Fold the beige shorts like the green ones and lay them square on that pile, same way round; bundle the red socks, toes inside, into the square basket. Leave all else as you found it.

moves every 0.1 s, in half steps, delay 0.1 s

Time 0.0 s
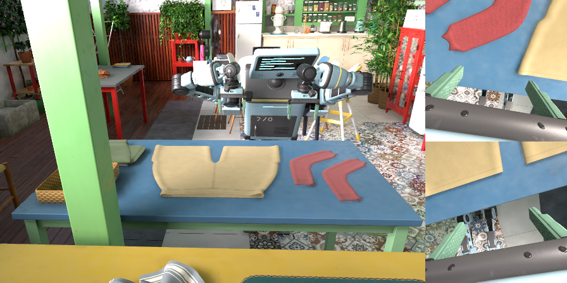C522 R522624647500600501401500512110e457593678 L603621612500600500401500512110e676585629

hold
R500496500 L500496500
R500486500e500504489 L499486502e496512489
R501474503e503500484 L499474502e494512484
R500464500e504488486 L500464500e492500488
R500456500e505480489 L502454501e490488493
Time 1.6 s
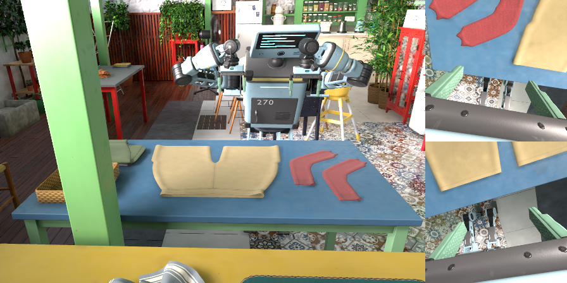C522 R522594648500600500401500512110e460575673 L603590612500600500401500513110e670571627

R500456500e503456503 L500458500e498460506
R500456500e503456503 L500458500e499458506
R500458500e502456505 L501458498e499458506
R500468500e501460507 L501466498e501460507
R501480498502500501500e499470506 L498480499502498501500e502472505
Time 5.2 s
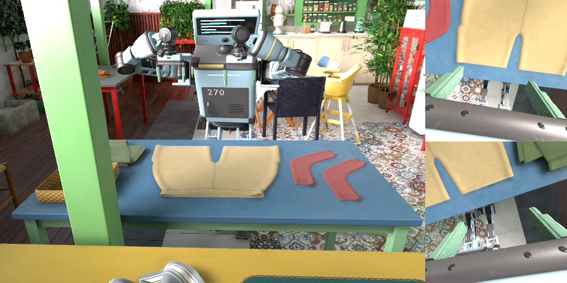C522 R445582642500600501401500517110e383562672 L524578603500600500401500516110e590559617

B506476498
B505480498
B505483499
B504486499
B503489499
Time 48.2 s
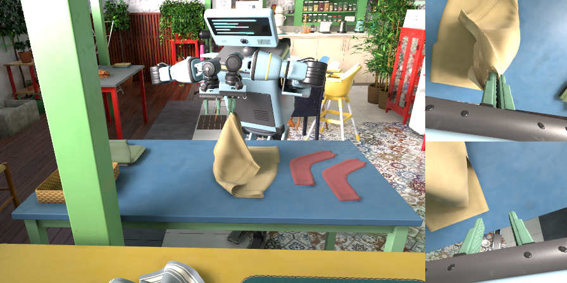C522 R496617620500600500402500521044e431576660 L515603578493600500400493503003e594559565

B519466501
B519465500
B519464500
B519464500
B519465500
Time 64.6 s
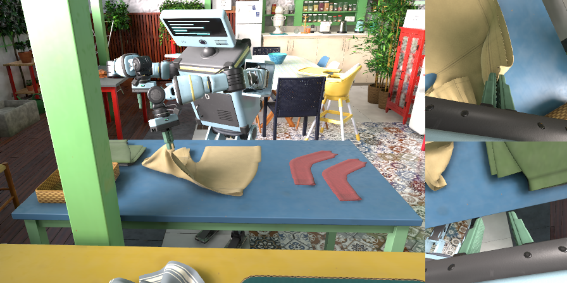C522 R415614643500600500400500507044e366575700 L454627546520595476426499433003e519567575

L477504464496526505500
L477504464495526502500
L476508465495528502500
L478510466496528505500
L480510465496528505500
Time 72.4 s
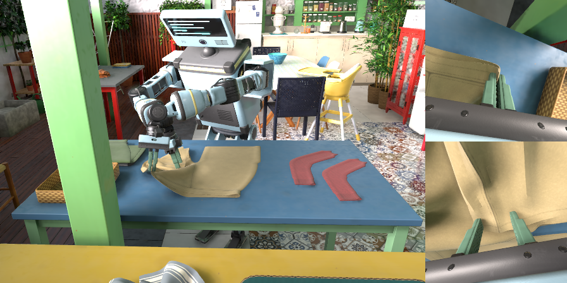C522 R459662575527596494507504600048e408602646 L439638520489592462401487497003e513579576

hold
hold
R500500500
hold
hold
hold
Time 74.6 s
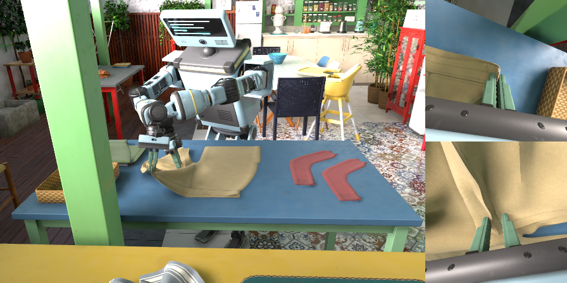C522 R459663575527596495507503600014e408602646 L439638520489592462401487497003e513579576

hold
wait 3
R500500500500500500493
R500500500500500500493
hold
R500500500500500500495
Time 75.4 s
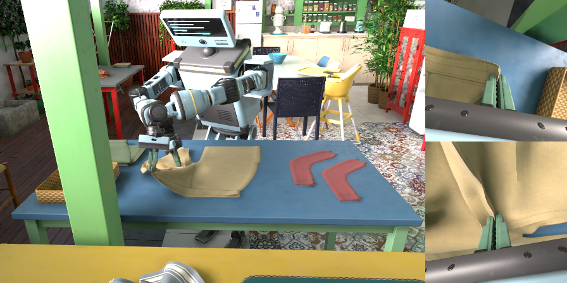C522 R459663575527596495507503600003e408602646 L439638520489592462401487497003e513579576

hold
hold
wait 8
R497496501
R497490503500498500500
R492480508500494500500
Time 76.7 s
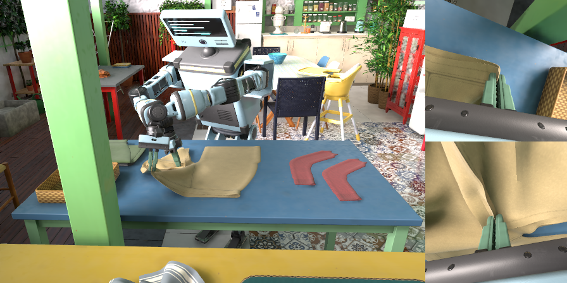C522 R458662575527596495507503600002e408602646 L439638520489592462401487497003e513579576

R491470511500492500500
R485458515500490500500
R481450518500488500500
R480444522501484498500
R478440525501482498500 L500498500
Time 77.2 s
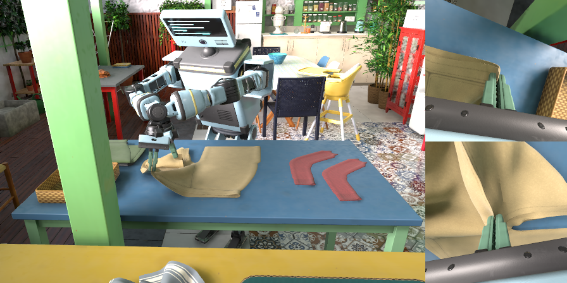C522 R455652579527596497498503600002e403598648 L439638520489592462401487497003e513579576

R477444527500480500500
R478450530499478502500e475470513
R479456528501476503500e477468514 L500498500500502500500
R479462528501474503500
R476468529501474503500 L501498498
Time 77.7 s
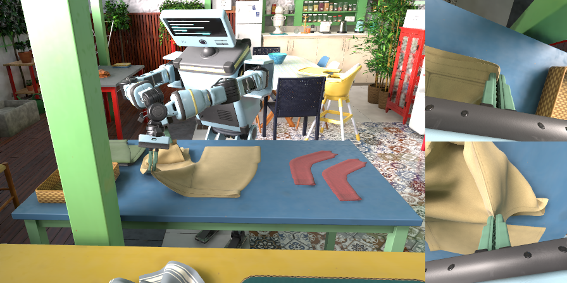C522 R448637588527596503475504597002e395590652 L439638521489592462401487498003e514578576

R476468529501474503500 L501496498
R476470529501474503500
R479472528500474504500 L502496501
R479474528500472504500 L503496499
R481474529501472503500 L503496499500502500500
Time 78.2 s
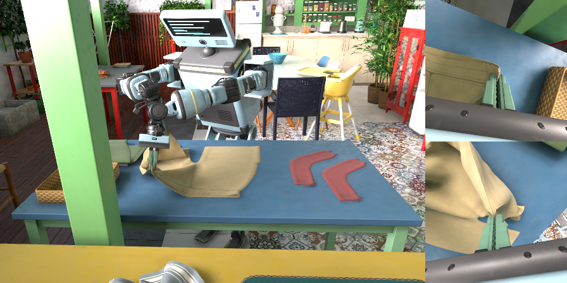C522 R443630595523597509454503589002e391586655 L439637520489592462401487498003e514578576

R481476529501474503500 L503496499
R484476528499474502500 L503494499
R487476529498474504500 L504494500
R488474528500474504500 L504494500
R493474527501474503500e492478508 L505494498
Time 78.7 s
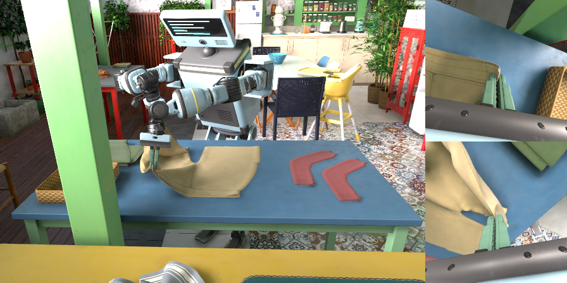C522 R438622603517598514431501573002e387582659 L441635520488592462401487499003e516577575

R496474529501474503500e492468509 L504494500500502500500
R499474528498474504500e490464513 L504494500
R501472529497472501500e494468508 L503494499
R502472529497472501500e493476510 L504494500500502500500
R505472528497474501500e493472512 L505492498
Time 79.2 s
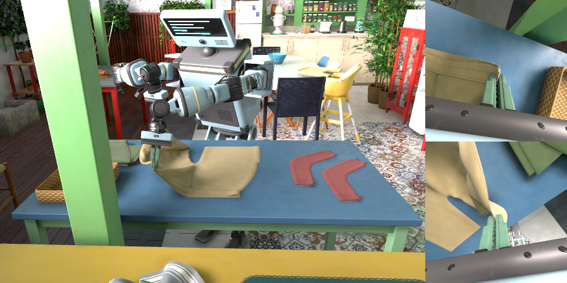C522 R438615610512598516416501555002e385575661 L442634520488592463401487500003e517576574

R507472529497474503500e494462513 L508492497500502500500
R509474530498474504500e495470511 L509492500500502500500
R510472528497474501500e499476506 L507488499
R510472528497474501500e498472510 L510490498500502500500
R510468526497474501500e500460511 L511486496
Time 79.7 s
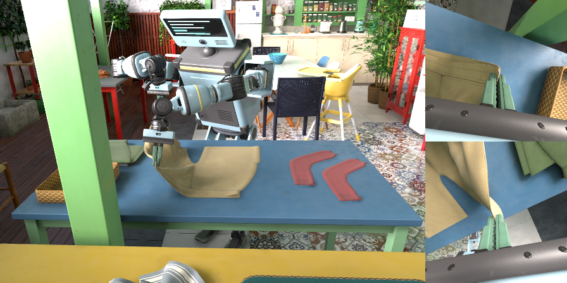C522 R440608618506599515405501533002e384568664 L444632520488592463401487501003e520574573

R513470525497474501500e501468507 L512488498500502500500
R519470521497476501500 L513486499
R527468518497480501500 L516482498500502500500
R538472512497484501500 L519486497500502500500
R547472507497486501500 L519484497
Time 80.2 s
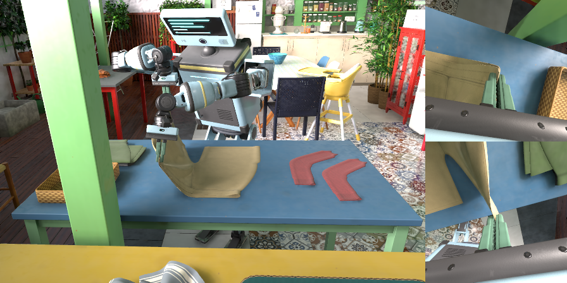C522 R445600624502599513401500512002e385560665 L448628519487592463401487503003e524571572

R545478507497490501500 L519486497500502500500
R537484505498492499500 L514488497
R525488502498494499500 L510492498500502500500
R515492500 L504496500
R506496501
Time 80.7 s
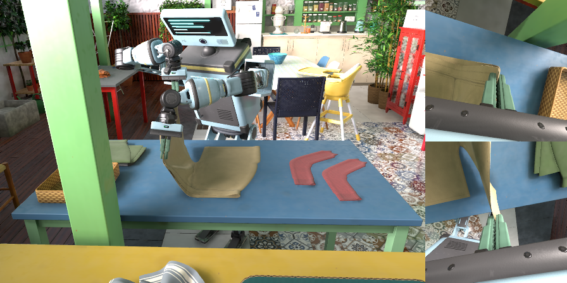C522 R455595625500599511400500503002e392555659 L451625519486592463401487505003e530569570

hold
hold
R500500500
hold
hold
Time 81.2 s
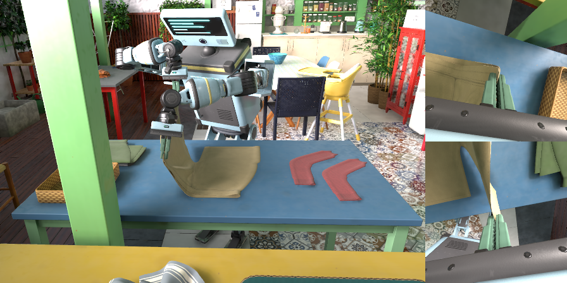C522 R455594625501599510400500504002e392555659 L451625519486592463401487505003e530569570

hold
hold
hold
hold
hold
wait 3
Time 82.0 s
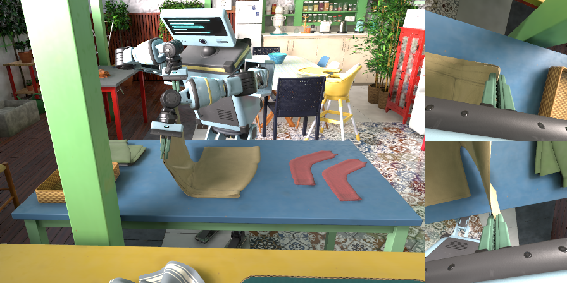C522 R455595625501599511400500504002e392555659 L451625519486592463401487505003e530569570

hold
hold
hold
hold
hold
R494510504 L496502498
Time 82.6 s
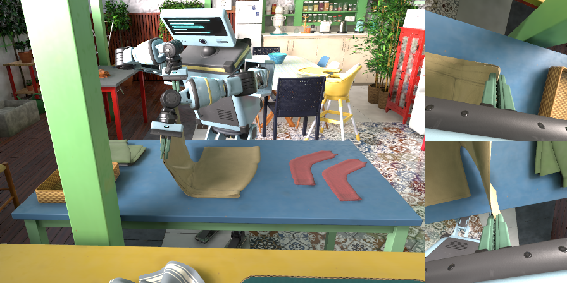C522 R455595625501599511400500504002e392555659 L451625519486592463401487505003e530569570

R487520505e485504513 L489504500
R484524506500498500500e485506513 L487506501498500499500
R486520507e488514508 L489504500
R491512505e491508507 L494500499
Re497502503
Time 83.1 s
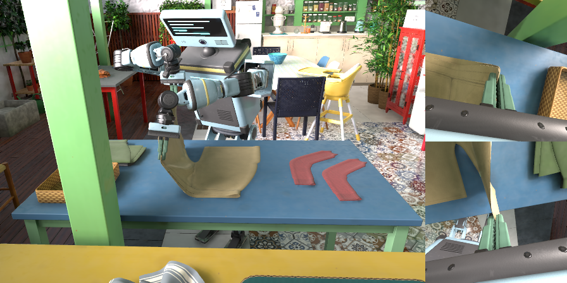C522 R452600627501599510400500503002e389558662 L449626519487592463401488505003e527570571

R500500500
hold
hold
hold
hold
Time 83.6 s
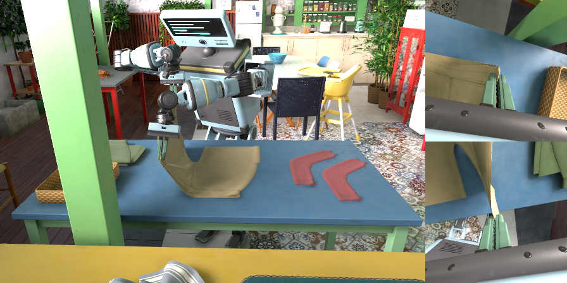C522 R452600627500599510400500503002e389558662 L449626519487592463401487505003e527570571

hold
hold
B498503500
B495509500
B492515500
B489521500
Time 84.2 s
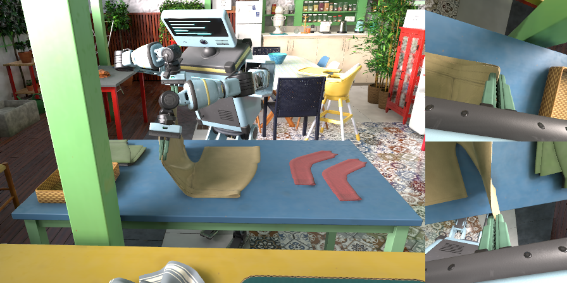C522 R454600626501599510400500503002e390558662 L451626519487592463401488505003e528570571

B487526500
B485530500
B483532501
B482534501
B481535500
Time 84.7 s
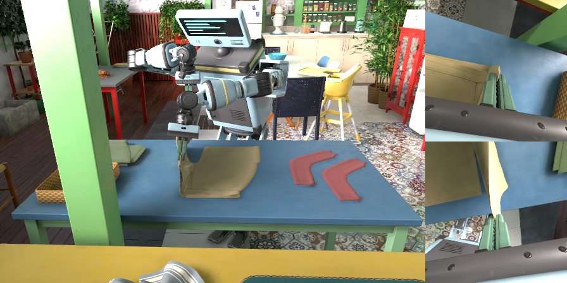C522 R472600625500599510400500503002e406558660 L469626517487592463401488505003e545570569

B482534500
B483532500
B485529500
B487525500
L498500499 B490520500
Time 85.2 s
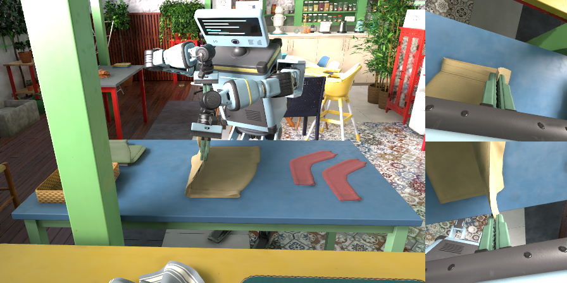C522 R492600623500599510400500503002e427558659 L489626516487592463401487505003e565570568

B492514500
B495509500
hold
hold
hold
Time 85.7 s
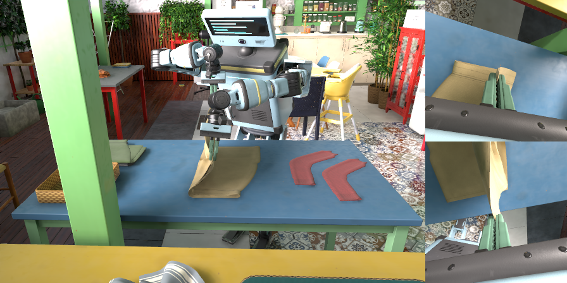C522 R499600623500599510400500503002e435558658 L496626515487592463401487505003e573570567

hold
hold
hold
L500500500
hold
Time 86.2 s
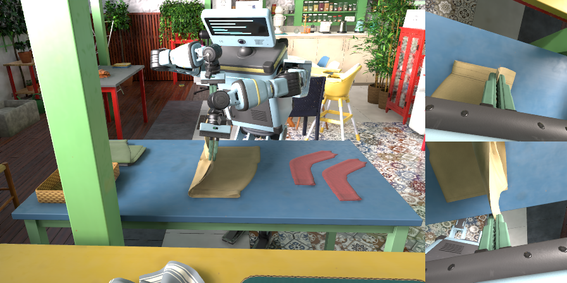C522 R498600623500599510400500503002e435558658 L495626515487592463401487505003e573570567

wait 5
R500500500
hold
hold
R504500500
R511500500 L504502500499500502500
R522502501 L509504500500502504500
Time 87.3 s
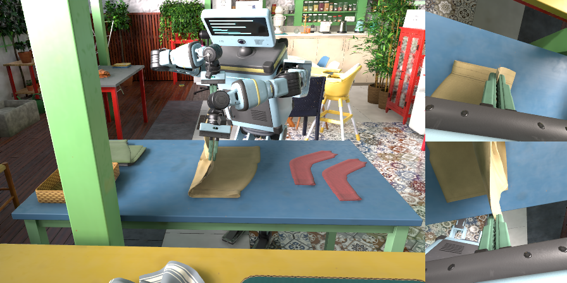C522 R499600623500599510400500503002e435558658 L495626515487592463401487505003e573570567

R532504501 L513504499499504506500
R544508499498502499500 L518506499500504509500
R555512500 L522510499500504511500
R559516499 L522512499500504511500
R561520500500502500500 L522514499500504511500
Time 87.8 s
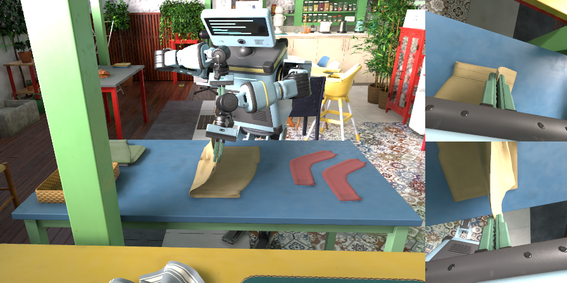C522 R512603623500600510400500504002e443557650 L501628515478590463403479508003e584571564

R556522501498502499500 L522514501502504512500
R555526500498502499500 L520516500502506512500
R553530499 L520516498500506511500
R553536499 L520518500500506511500
R551540498498500499500 L518518499500506511500
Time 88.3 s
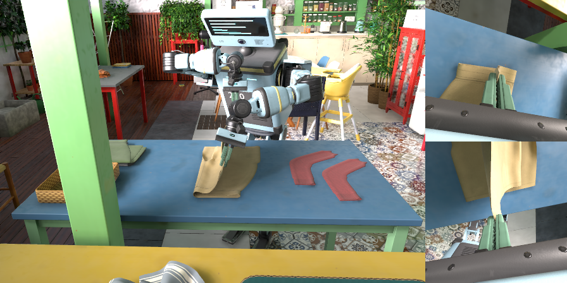C522 R527611622500600509400500505002e454559642 L506633515467588465406469513003e596575562

R549544497e541508476 L518520499500506511500
R545546498498502499500e538512477 L516520498500504511500
R542548499 L515522500500504509500
R539550500498502499500 L515522500500506509500
R538550499497502501500 L516522498500506511500
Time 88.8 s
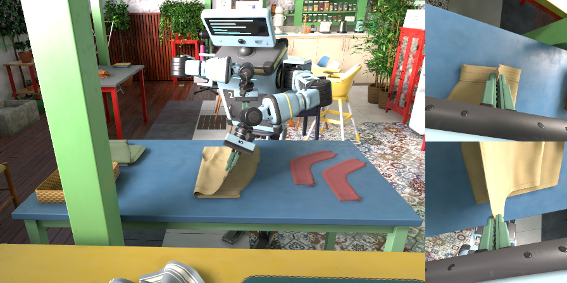C522 R538622622501600508400500507002e463563637 L510638515458584466409462516003e603578562

R536552498496502500500 L515524500502506512500
R533554499496502498500 L513524499502506510500
R530556500498502499500 L513526499500506509500
R529556499498502499500 L513524501500504511500
R524558500496502500500 L513526501502504512500
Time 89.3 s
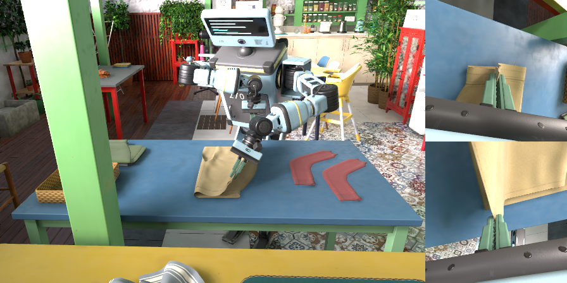C522 R548639622500600505400500509002e473572631 L515645515448580470415452521003e612584562

R522558499496502500500 L509528500502506510500
R517560501496502500500 L506530501502504510500
R513558499496502498500e512546497 L506530502502504510500
R511550500496502498500e507550499 L506528502503504508500
R508542501 L504524500501502507500
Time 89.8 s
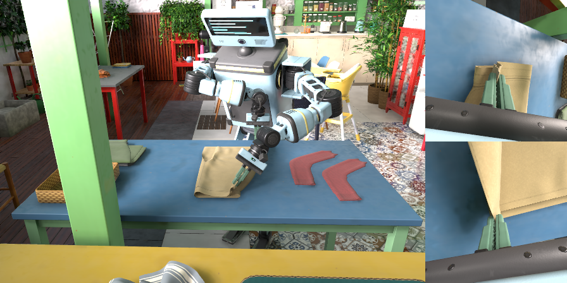C522 R552653621500600502401500511002e478580630 L516652515440576473420445523003e615589563

R504530500497502501500 L502516501500502504500
R502520501 L500510500501502503500
R502510501
hold
hold
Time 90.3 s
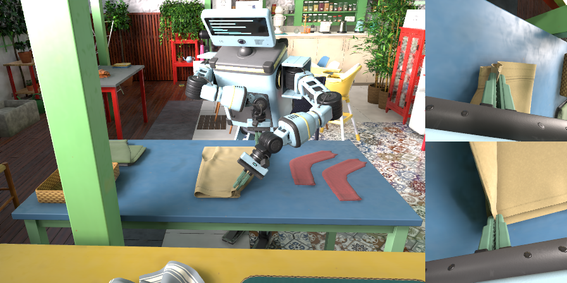C522 R553659621500600500401500512002e479586630 L517655515438574475422442524003e616592564

hold
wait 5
R497494501 L499498502
R496488500 L497492501
R491476500 L496484500499498497500
R488466502503498499500 L492478499498498495500
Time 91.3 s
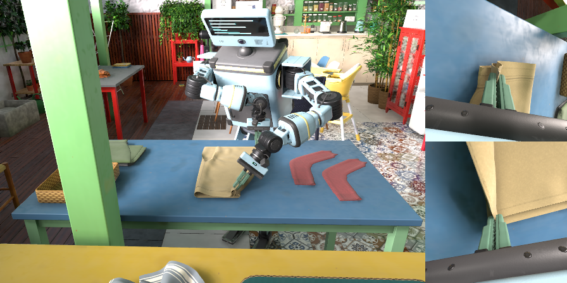C522 R553658621500600500401500512002e479585630 L517655515438574475422442524003e616592564

R482454501 L487470499498498495500
R475446502502498501500 L485466500499496493500
R469444502502498501500 L480464500499496493500
R464444502 L476464500497496492500e474472495
R458446501504498500500 L472466499496496494500e471472496
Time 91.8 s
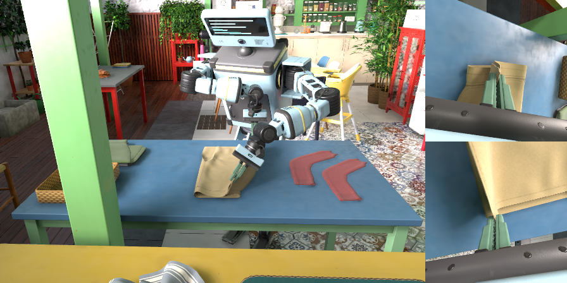C522 R546644622500600502401500510002e470577632 L513646515444578472417448522003e611585562

R453448503 L470468500498496495500
R451450503 L470472500498496495500
R448452504502500501500 L467470501498496495500
R446452503502498501500 L467470501498496495500
R446452503504498502500 L467470501496498494500
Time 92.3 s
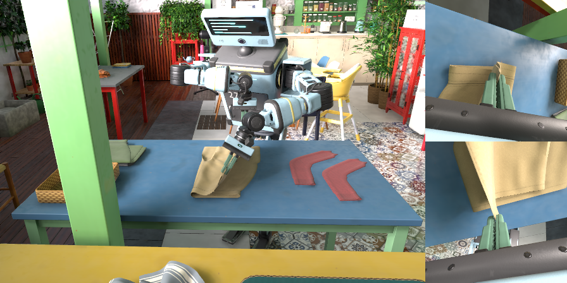C522 R533630623501600504400500509002e457570638 L504637515449580468414453520003e602580562

R446452503 L467472501496498494500
R449452502503498499500e456474531 L467472501498496495500
R449450502503498499500e457472534 L467470501498496495500
R448450504504498502500 L468472504498498495500
R446450503 L467468501497498497500
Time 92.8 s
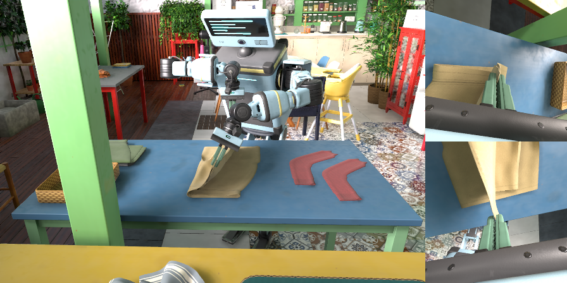C522 R518616623501600506400501508002e445563647 L495629516454582465411458519003e591575563

R446454503502498501500 L466478503497498497500
R445454502503496499500 L464474502497498497500
R445458502 L464476502497498497500
R442462503504498502500 L464480502497498497500
R442466503 L464482502497498497500
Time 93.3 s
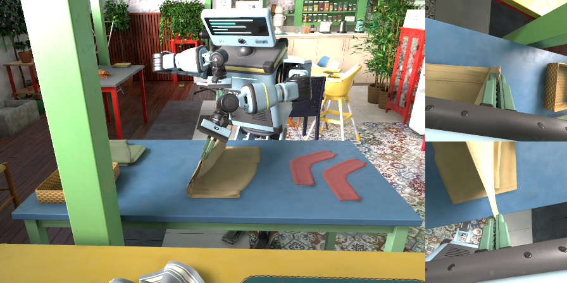C522 R503604624501600508400501505002e435560657 L486623516458583463409462518003e580573565

R439470504502498501500e467482545 L464484502497498497500
R437472505e469472552 L462486501497498497500
R437474503502498501500e472476549 L462488501
R440478502e476490540 L464490502499500497500
R449484502e480490537 L471492501499500497500
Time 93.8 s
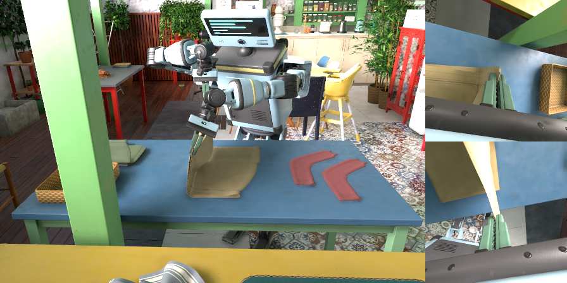C522 R488597625501600510400500504002e429555667 L476619517460583461408464518003e570572568

R457490503e487480534 L478496501
R471492502e491484526 L484498502498498499500
R484494502 L491498500
R494498499
hold
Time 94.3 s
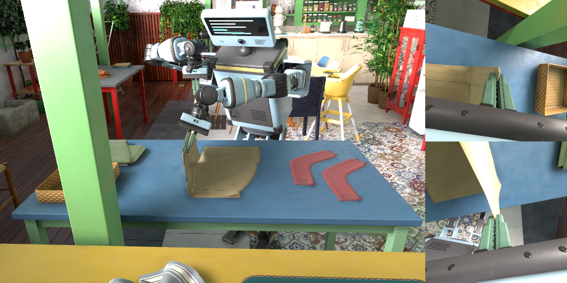C522 R478594626501599510400500504002e425553674 L471618518462583460408466517003e562572572

hold
hold
hold
hold
hold
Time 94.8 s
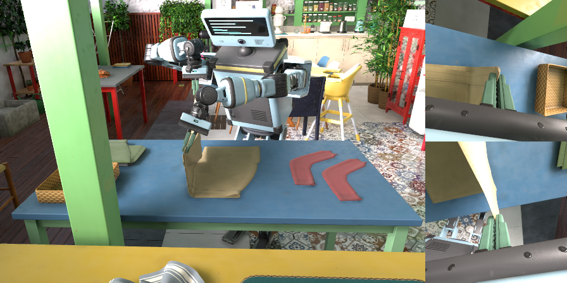C522 R478594626500599510400500504002e425553674 L471618517462583460408466517003e562572572

hold
hold
hold
hold
hold
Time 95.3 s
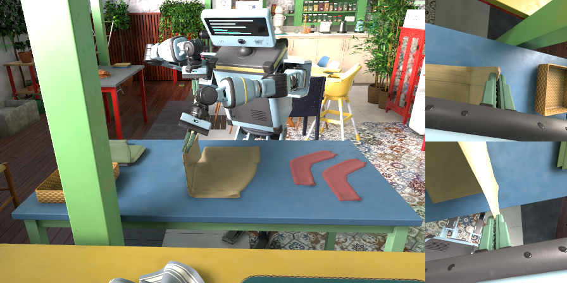C522 R478594626500599510400500504002e425553674 L471618517462583460408466517003e562572572

hold
hold
hold
hold
hold
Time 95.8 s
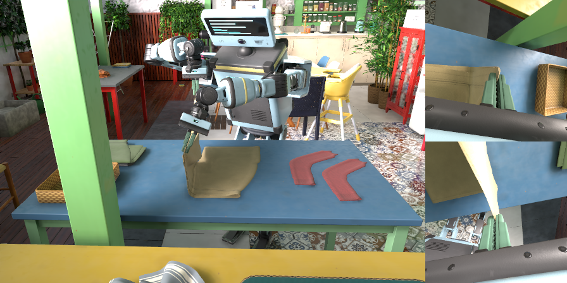C522 R478594626500599510400500504002e425553674 L471618517462583460408466517003e562572572

hold
hold
hold
hold
hold
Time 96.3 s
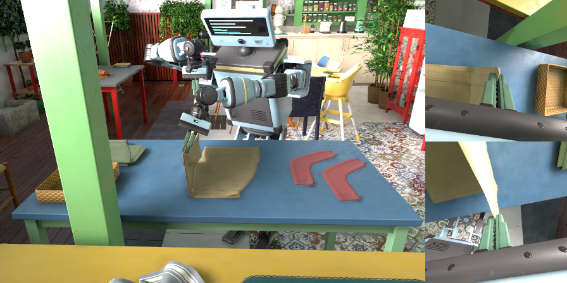C522 R478594626500599510400500504002e425553674 L471618517462583460408466517003e562572572

hold
hold
R505502504 L499504502500502500500
R511504509500502500500 L502508505500504500500
R522510514498504499500 L506514511501506498500
R533514519496506500500 L509518515503510499500
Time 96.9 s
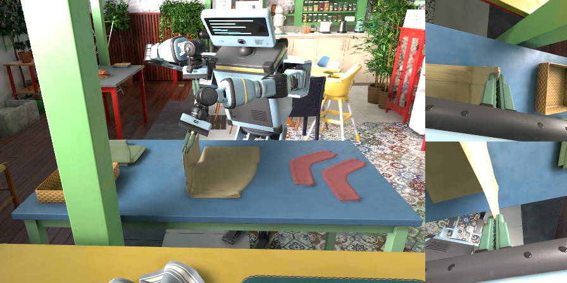C522 R480595627500600510400500505002e425553674 L471619518461583461408466519003e563573571

R539518517496506500500 L512516512502510501500
R541520511498506499500 L518510508502508501500
R541526505498504499500 L524506504502506501500
R542528503 L530506502503504503500
R543530501498502499500 L532504501503504503500
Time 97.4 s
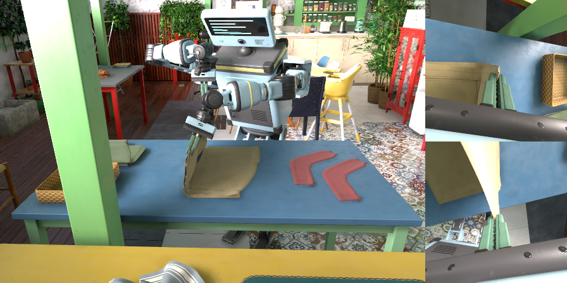C522 R490600630500600507400500509002e428553669 L476622521458584465410465525003e572574567

R541530500 L530504500503504503500
R539530500e522502470 L529508499503504503500
R539532501e520498474 L527512499500504504500
R539532501498502499500e521504472 L525516498500504504500
R537532501 L524518500503504503500
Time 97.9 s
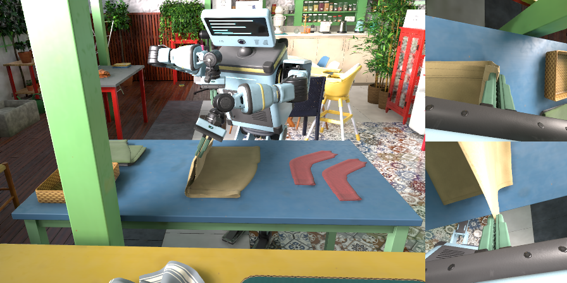C522 R500608630501600506401500510002e432554663 L483624521454583468412462527003e581575564

R535534500498502499500 L524524500503502503500
R535536500 L524526500501502503500
R535534500 L522526499501504503500
R530530500500502500500 L518524499503504503500
R522522499 L513520499
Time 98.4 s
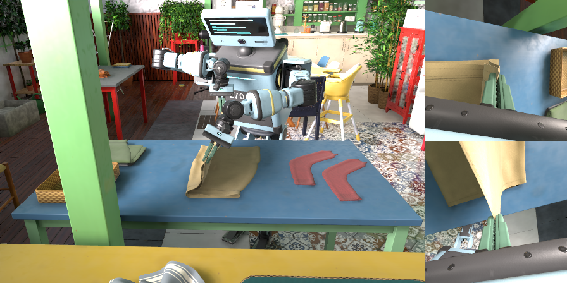C522 R510618630501600505401500512002e438557655 L490631520451582471414459529003e589578563

R513514499 L508512501499502502500
L504506500
R502502501
hold
hold
